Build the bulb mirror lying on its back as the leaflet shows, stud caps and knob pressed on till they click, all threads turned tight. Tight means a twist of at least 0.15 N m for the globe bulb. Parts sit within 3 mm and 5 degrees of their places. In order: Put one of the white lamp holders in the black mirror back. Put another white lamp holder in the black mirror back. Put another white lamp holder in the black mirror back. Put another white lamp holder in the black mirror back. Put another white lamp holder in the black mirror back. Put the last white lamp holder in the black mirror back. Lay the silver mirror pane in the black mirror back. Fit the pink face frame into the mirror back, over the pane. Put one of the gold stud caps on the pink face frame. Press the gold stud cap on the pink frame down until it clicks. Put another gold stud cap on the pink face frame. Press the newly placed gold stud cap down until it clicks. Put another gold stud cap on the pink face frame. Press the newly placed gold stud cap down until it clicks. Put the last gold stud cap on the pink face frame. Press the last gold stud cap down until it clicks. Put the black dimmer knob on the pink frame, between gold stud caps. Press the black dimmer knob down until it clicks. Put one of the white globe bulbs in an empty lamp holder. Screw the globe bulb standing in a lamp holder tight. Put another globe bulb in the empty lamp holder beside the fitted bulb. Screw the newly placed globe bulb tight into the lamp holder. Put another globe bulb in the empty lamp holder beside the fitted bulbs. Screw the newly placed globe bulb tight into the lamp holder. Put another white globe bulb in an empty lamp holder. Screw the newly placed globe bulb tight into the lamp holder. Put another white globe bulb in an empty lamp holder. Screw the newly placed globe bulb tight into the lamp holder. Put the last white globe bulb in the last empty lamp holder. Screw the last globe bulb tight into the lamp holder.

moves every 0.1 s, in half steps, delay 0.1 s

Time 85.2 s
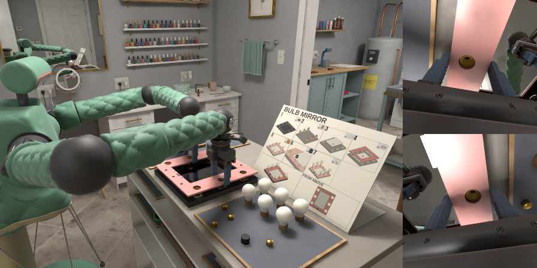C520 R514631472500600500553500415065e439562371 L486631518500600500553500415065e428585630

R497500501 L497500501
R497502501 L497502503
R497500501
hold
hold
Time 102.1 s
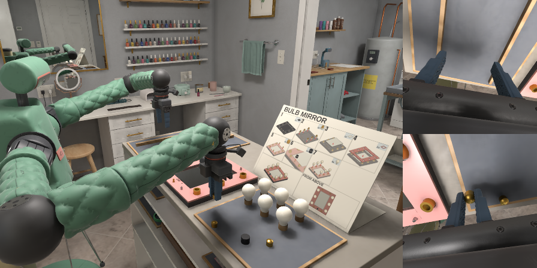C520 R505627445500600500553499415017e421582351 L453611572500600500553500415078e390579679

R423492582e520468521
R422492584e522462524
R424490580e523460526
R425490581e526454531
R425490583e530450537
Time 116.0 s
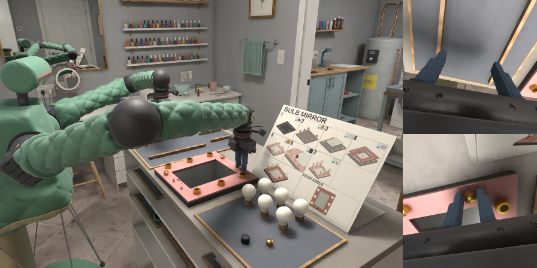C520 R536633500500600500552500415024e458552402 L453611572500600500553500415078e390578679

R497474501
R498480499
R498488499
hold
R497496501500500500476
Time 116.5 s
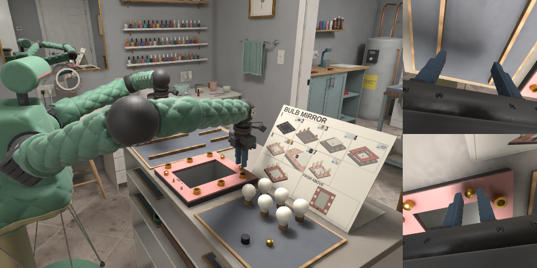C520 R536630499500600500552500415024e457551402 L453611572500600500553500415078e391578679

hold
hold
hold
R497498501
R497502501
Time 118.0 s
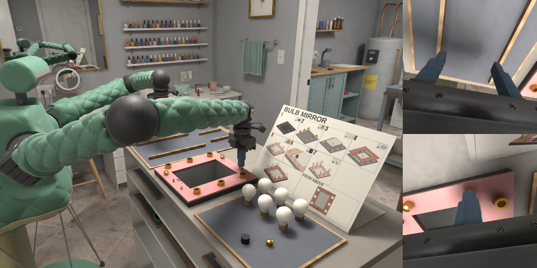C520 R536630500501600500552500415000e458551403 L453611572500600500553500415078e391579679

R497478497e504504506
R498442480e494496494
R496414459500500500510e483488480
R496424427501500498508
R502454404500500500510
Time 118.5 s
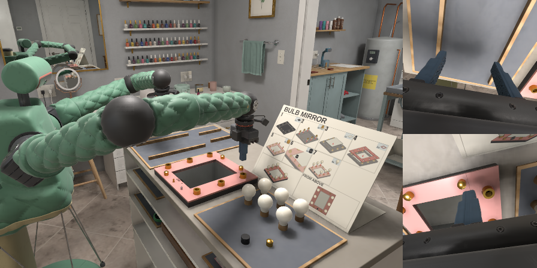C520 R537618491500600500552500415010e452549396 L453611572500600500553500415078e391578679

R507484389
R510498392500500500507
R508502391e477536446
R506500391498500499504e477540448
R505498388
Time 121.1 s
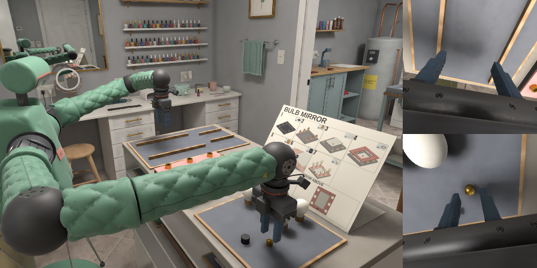C520 R543635400500600500552500415033e424582353 L453611572500600500553500415078e390579679

R496518501
R496502501
hold
R497496501500500500476
R497496501
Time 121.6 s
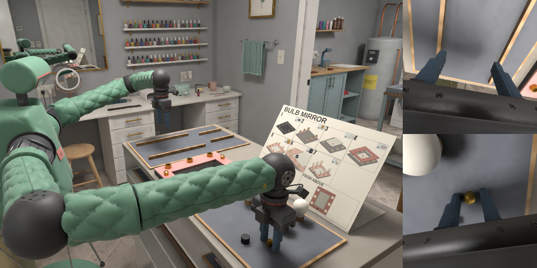C520 R543639400500600500552500415033e424582353 L453611572500600500553500415078e390579679

hold
hold
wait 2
R492494504
R479484519e505500504
R463474536e502502501
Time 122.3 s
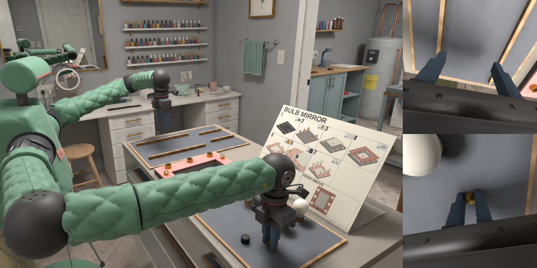C520 R542639401500600500552500415017e424583353 L453611572500600500553500415078e390579679

R442472555e492506493
R427476569e492506493
R418478578e492508493
R420480579e495504496
R420484579e498498499
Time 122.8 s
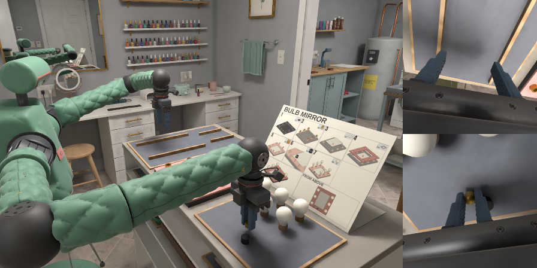C520 R526633417500600500552499415017e419587349 L453611572500600500553500415078e390579679

R420484579e501492503
R417482580e503492503
R418482578e506486506
R417484580e510480509
R420482579e513476513
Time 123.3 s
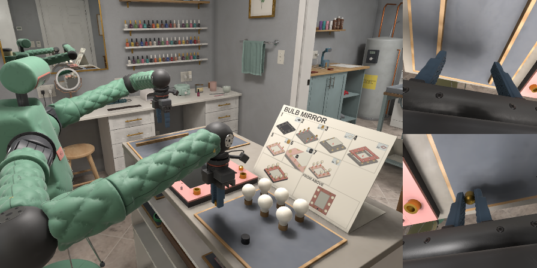C520 R506629438500600500552499415017e418586348 L453611572500600500553500415078e390579679

R419482581e516470516
R420482579e519466519
R420488579e520460521
R423496576e524462524
R447512552
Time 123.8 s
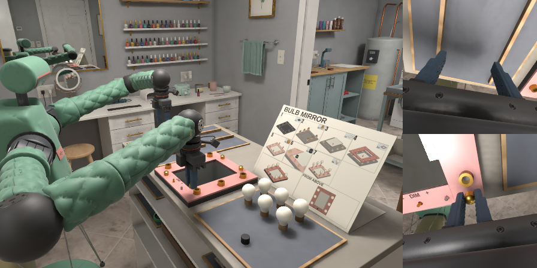C520 R486626459500600500552499415017e421579352 L453611572500600500553500415078e390579679

R469526530
R488522511
hold
hold
hold
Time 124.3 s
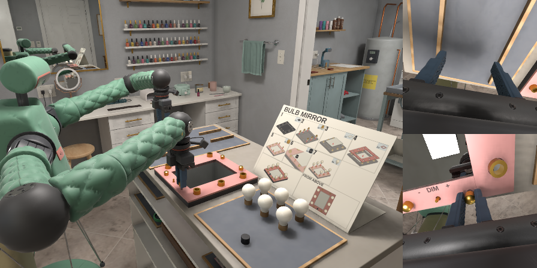C520 R480631465500600500552500415017e422578353 L453611572500600500553500415078e390579679

hold
hold
R498500499
R498506499
R497508501
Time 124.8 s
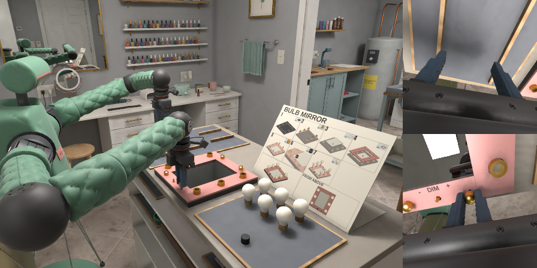C520 R481631465500600500552500415017e422579353 L453611572500600500553500415078e390579679

R497506501
R497506501
R497508501
hold
hold
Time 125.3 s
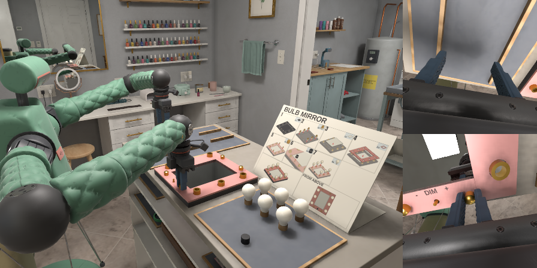C520 R481634465500600500552500415017e422579353 L453611572500600500553500415078e390579679

hold
R497496501500500500510
R497496501500500500507
hold
hold
R496492501
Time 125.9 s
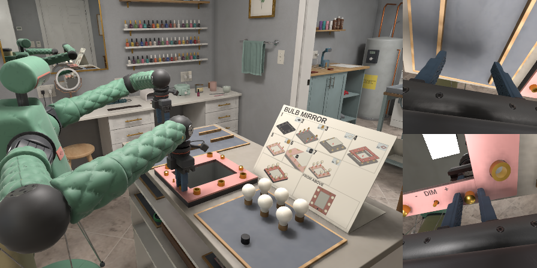C520 R481634465500600500552500415024e422579353 L453611572500600500553500415078e390579679

R496484501
R497478501
R497476501
R497482501
hold
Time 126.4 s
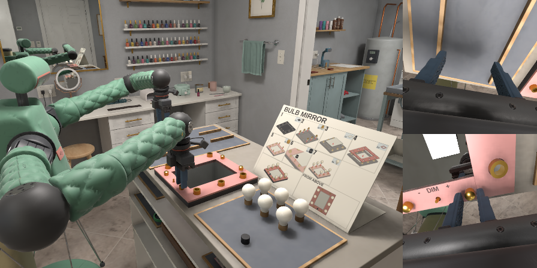C520 R480630465500600500552500415024e422578353 L453611572500600500553500415078e390579679

R498494499
R498496499500500500476
hold
hold
hold
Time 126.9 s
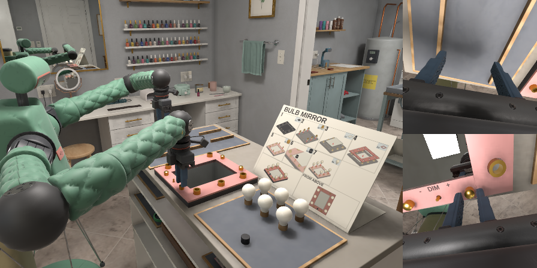C520 R481629465500600500552501415003e422578353 L453611572500600500553500415078e390579679

hold
R497502501
R497508501
R497512501
R496518501
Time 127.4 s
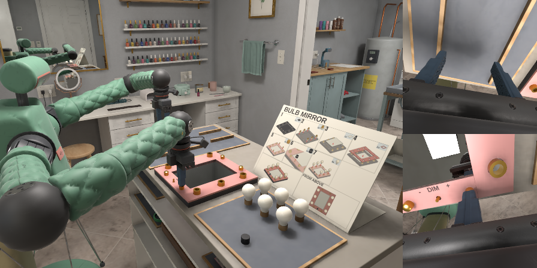C520 R481630465500600500552500415000e422578353 L453611572500600500553500415078e390579679

R496524501
R497530501
R497530501
hold
hold
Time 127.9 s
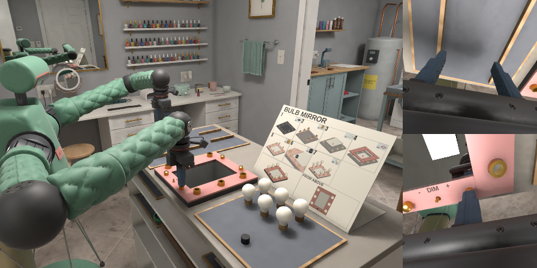C520 R481630465500600500552500415000e422578353 L453611572500600500553500415078e391579679

R498504499
R504482493500500500510
R526470464500500500508e492514491
R544464434500500500512e485530482
R559476416e483538480
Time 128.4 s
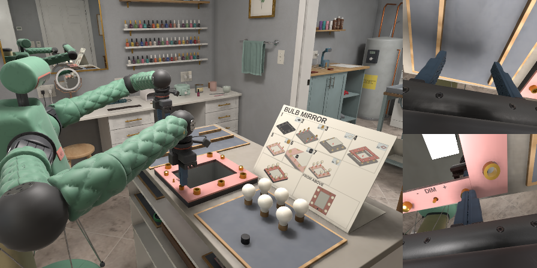C520 R485627460499600500552501415006e420582350 L453611572500600500553500415078e391579679

R564486413499500497513
R566496412
R568498413498500499506
R569496411
R567496410500500500506
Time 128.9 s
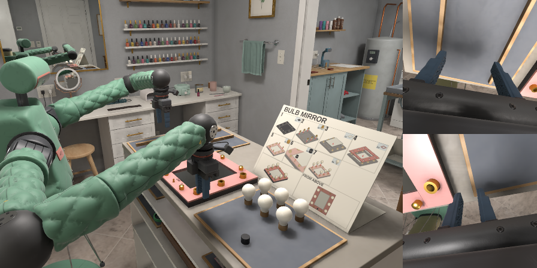C520 R502625436499600500553501415025e415590346 L453611572500600500553500415078e390579679

R569496409
R569496411499500497506
R566498414
R563502417498500499503e512490508
R551506434e514492509
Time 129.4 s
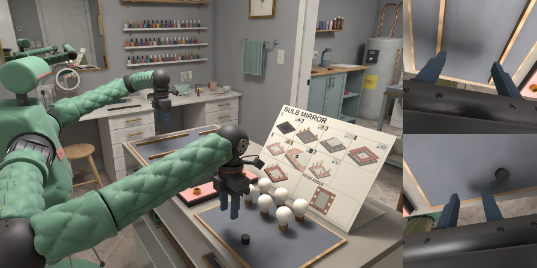C520 R520626412499600501552501415040e415592346 L453611572500600500553500415078e390579679

R536510455e512492508
R518506478e508488507
R504498495499500497500
hold
hold
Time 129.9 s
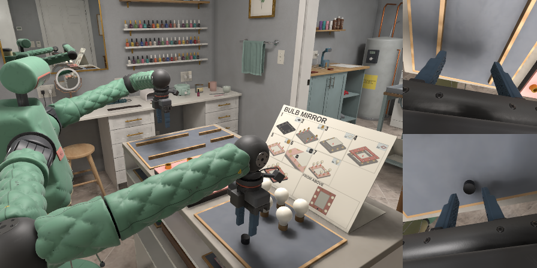C520 R527628403500600500552500415040e415592346 L453611572500600500553500415078e390579679

hold
hold
R497520501
R497542501
R497548501
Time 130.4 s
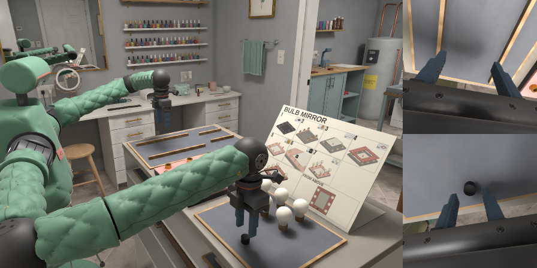C520 R527633404500600500553500415040e415593346 L453611572500600500553500415078e390579679

R497540501
R496520501
R496504501
hold
R497496501500500500474
hold
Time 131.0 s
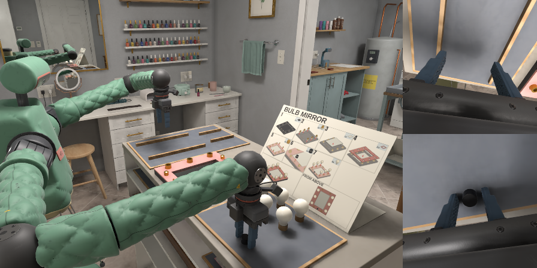C520 R527639404500600500553500415040e415594346 L453611572500600500553500415078e390579679

hold
hold
R495494503
R484484516
R470474534
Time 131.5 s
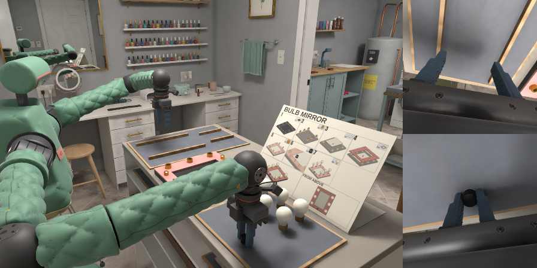C520 R526638405500600500552500415023e415594346 L453611572500600500553500415078e390579679

R454470559
R442474574
R436478582
R435480584
R435480584
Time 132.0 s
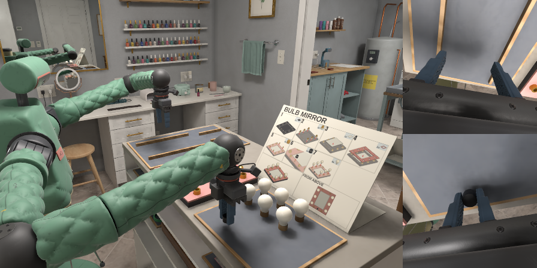C520 R513632423500600500552499415023e414593345 L453611572500600500553500415078e390579679

R434480582e515480511
R433478583
R435480584
R435478584
R436480582
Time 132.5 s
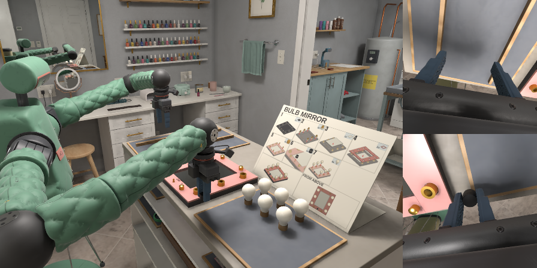C520 R496628445500600500552500415023e417587348 L453611572500600500553500415078e390579679

R435480584
R436482582e530450531
R436482582e531450533
R435484584e534444538
R436492582
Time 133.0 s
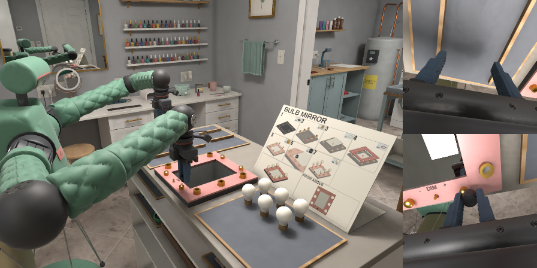C520 R480624467500600500552500415023e423574355 L453611572500600500553500415078e390579679

R442508574
R461524548
R482532522
R494524504
hold
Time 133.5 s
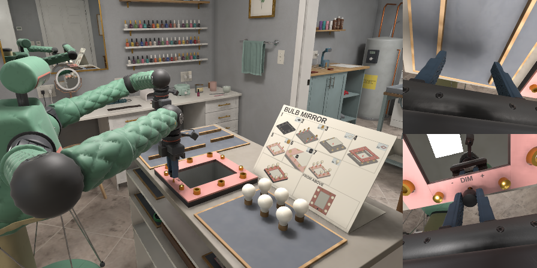C520 R472630478500600500553500415023e428568360 L453611572500600500553500415078e391579679

hold
hold
hold
hold
R497502501
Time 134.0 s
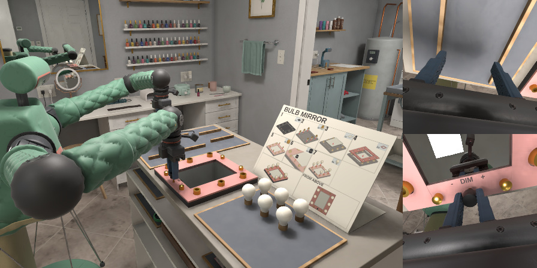C520 R472630478500600500553500415023e428568360 L453611572500600500553500415078e390579679

R497506501
R497508501
R497508501
R497510501
R497510501
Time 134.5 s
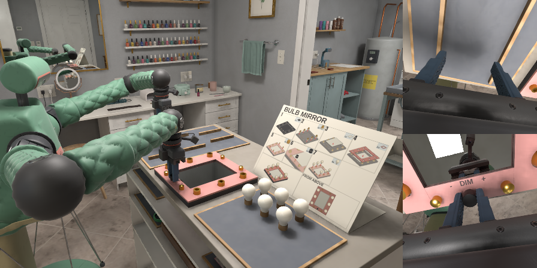C520 R472633478500600500552500415023e428568360 L453611572500600500553500415078e390579679

hold
hold
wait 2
R497496501500500500510
R497496501500500500507
hold
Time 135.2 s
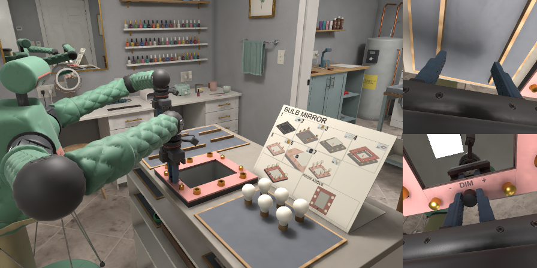C520 R472633478500600500553500415033e428568360 L453611572500600500553500415078e390579679

hold
hold
R498488499e507502504
R498478499
R497476501
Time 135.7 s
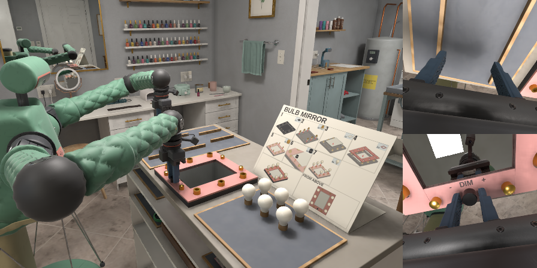C520 R472632478500600500553500415030e428569360 L453611572500600500553500415078e390579679

R497476501
R497484501
hold
hold
R497498501500500500470
hold
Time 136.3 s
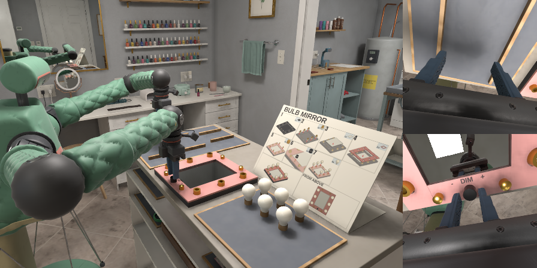C520 R472629478500600500553500415030e428568360 L453611572500600500553500415078e391579679

hold
hold
R496500499
R498504499
R497510501
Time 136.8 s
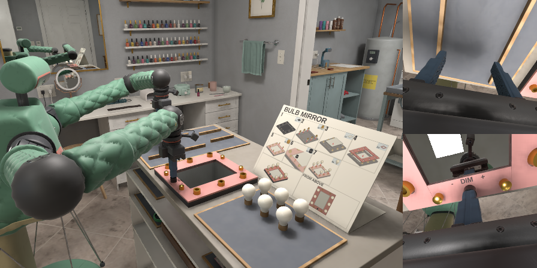C520 R472629478500600500553500415000e428568360 L453611572500600500553500415078e390579679

R497514501
R497522501
R497528501
R497530501
hold
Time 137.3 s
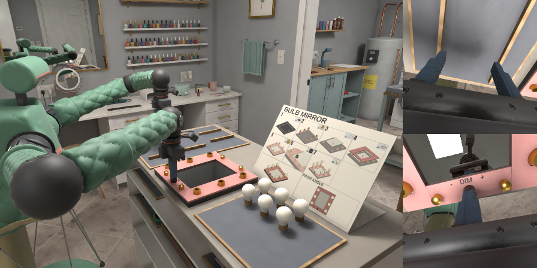C520 R472630478500600500552500415000e428568360 L453611572500600500553500415078e391579679

hold
hold
hold
R499508502
R505486497500502500510
R536474486501508498500e503500503
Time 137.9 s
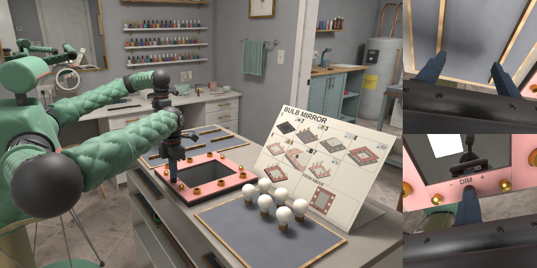C520 R473629478499600500552500415006e428567360 L453611572500600500553500415078e391579679

R564468472501514498514e504504501
R584470462500518500500e507500504
R589474457500520500509
R593478459500520500500
R595480459499520497510
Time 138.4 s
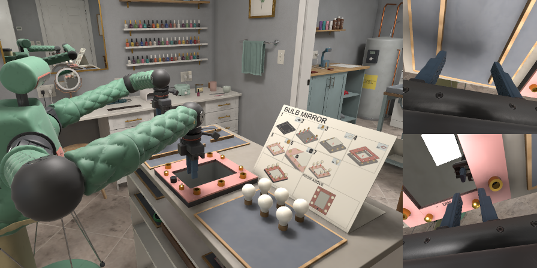C520 R495623468499600500538501408029e428568360 L453611572500600500553500415078e390579679

R595480459499520497500
R593480461499520497510e526488525
R593478459500520500500
R593478459500520500510
R593480459499520497500
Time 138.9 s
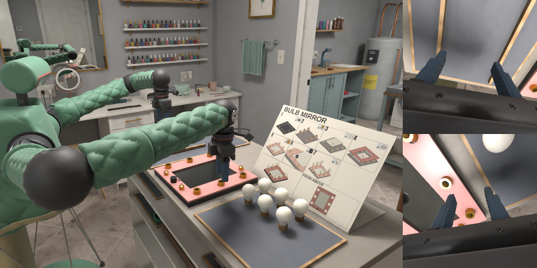C520 R520619456499600501520501402059e432564365 L453611572500600500553500415078e390579679

R588482463499520497504
R569492470499516497500
R544504481499510497500
R520504490
hold
